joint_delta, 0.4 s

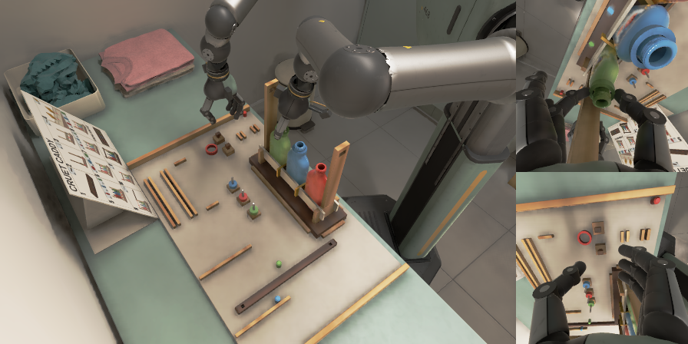R joints 96 10 -123 67 -61 17 -60, 629 -97 153, 1 1 -100, -86 -50 -1, 49, tips 0 -34 145, 23 33 147, 0 33 146, -23 33 146. L joints 100 18 -112 116 -64 -13 67, 463 17 203, 21 -12 -97, 48 88 0, 34, tips 0 27 145, 23 -84 142, 0 -25 147, -23 -84 142. Torso joints 844. Base. Camera 569 718 949, -3 -60 -80, -100 7 -1

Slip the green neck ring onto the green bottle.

R500500500500500500500577t500460500i500569483m500541500r500565486 L500500500500500500500485t500495499i500500500m500508498r500500500 B500500500
